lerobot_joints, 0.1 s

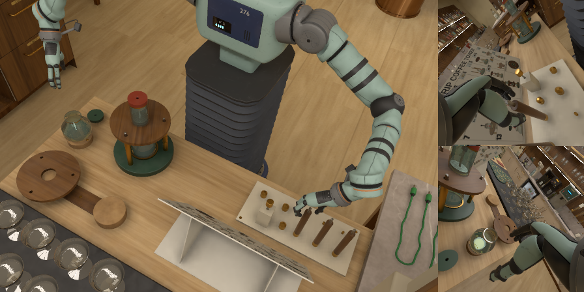R joints 37 100 -54 103 126 -38 -22, 433 -428 232, 0 0 -100, 84 54 0, 75, tips 13 -4 104, 18 83 106, 3 83 105. L joints 3 66 2 90 123 -85 -38, 390 456 162, 0 0 -100, -54 84 0, 38, tips 13 -14 104, 18 -64 105, 3 -65 105. Torso joints 311. Base. Camera 1005 438 1115, -56 -26 -79, -51 85 8
{"right_j1.pos": 36.9, "right_j2.pos": 99.8, "right_j3.pos": -53.8, "right_j4.pos": 103.4, "right_j5.pos": 126.0, "right_j6.pos": -37.8, "right_j7.pos": -21.6, "right_grip.pos": 93, "right_thumb_x.pos": 13.0, "right_thumb_y.pos": -4.4, "right_thumb_z.pos": 104.4, "right_index_x.pos": 17.9, "right_index_y.pos": 82.8, "right_index_z.pos": 105.8, "right_middle_x.pos": 2.9, "right_middle_y.pos": 83.1, "right_middle_z.pos": 105.4, "left_j1.pos": 2.7, "left_j2.pos": 66.0, "left_j3.pos": 2.0, "left_j4.pos": 89.5, "left_j5.pos": 123.0, "left_j6.pos": -85.1, "left_j7.pos": -38.3, "left_grip.pos": 47, "left_thumb_x.pos": 12.7, "left_thumb_y.pos": -13.7, "left_thumb_z.pos": 104.4, "left_index_x.pos": 18.0, "left_index_y.pos": -64.1, "left_index_z.pos": 105.3, "left_middle_x.pos": 3.3, "left_middle_y.pos": -64.5, "left_middle_z.pos": 105.0, "t1.pos": 310.6, "forward.pos": 0.0, "left.pos": 0.0, "turn_left.pos": 0.0}

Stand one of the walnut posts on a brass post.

{"right_j1.pos": 36.9, "right_j2.pos": 99.8, "right_j3.pos": -53.8, "right_j4.pos": 103.4, "right_j5.pos": 126.0, "right_j6.pos": -37.7, "right_j7.pos": -21.7, "right_grip.pos": 93, "right_thumb_x.pos": 13.1, "right_thumb_y.pos": -4.4, "right_thumb_z.pos": 104.4, "right_index_x.pos": 17.9, "right_index_y.pos": 82.8, "right_index_z.pos": 105.8, "right_middle_x.pos": 2.9, "right_middle_y.pos": 83.3, "right_middle_z.pos": 105.4, "left_j1.pos": 2.8, "left_j2.pos": 64.1, "left_j3.pos": 1.2, "left_j4.pos": 88.3, "left_j5.pos": 121.1, "left_j6.pos": -84.2, "left_j7.pos": -40.0, "left_grip.pos": 47, "left_thumb_x.pos": 12.9, "left_thumb_y.pos": -13.4, "left_thumb_z.pos": 104.4, "left_index_x.pos": 18.0, "left_index_y.pos": -64.2, "left_index_z.pos": 105.3, "left_middle_x.pos": 3.3, "left_middle_y.pos": -64.7, "left_middle_z.pos": 105.1, "t1.pos": 310.6, "forward.pos": 0.0, "left.pos": 0.0, "turn_left.pos": 0.0}
